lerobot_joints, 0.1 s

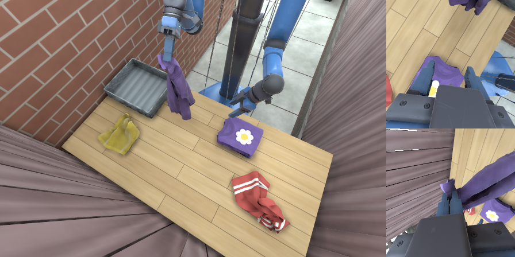R joints -16 21 131 -1 -104 84, 573 -76 489, 72 19 -67, -61 -29 -73, 6. L joints 13 6 107 31 -103 -72, 503 195 244, 22 -47 -85, -93 -37 -4, 60. Torso joints 840. Base. Camera 958 272 977, -34 -23 -91, -50 86 -3
{"right_j1.pos": -16.4, "right_j2.pos": 20.8, "right_j3.pos": 130.8, "right_j4.pos": -1.3, "right_j5.pos": -103.8, "right_j6.pos": 83.6, "right_grip.pos": 6, "left_j1.pos": 12.8, "left_j2.pos": 5.9, "left_j3.pos": 106.6, "left_j4.pos": 31.4, "left_j5.pos": -102.8, "left_j6.pos": -71.7, "left_grip.pos": 64, "t1.pos": 839.9, "forward.pos": 0.0, "left.pos": 0.0, "turn_left.pos": 0.0}

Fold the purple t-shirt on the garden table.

{"right_j1.pos": -16.3, "right_j2.pos": 21.5, "right_j3.pos": 131.5, "right_j4.pos": -1.1, "right_j5.pos": -104.1, "right_j6.pos": 84.5, "right_grip.pos": 8, "left_j1.pos": 12.7, "left_j2.pos": 6.2, "left_j3.pos": 102.4, "left_j4.pos": 35.9, "left_j5.pos": -100.2, "left_j6.pos": -74.3, "left_grip.pos": 64, "t1.pos": 839.9, "forward.pos": 0.1, "left.pos": 0.1, "turn_left.pos": 0.0}
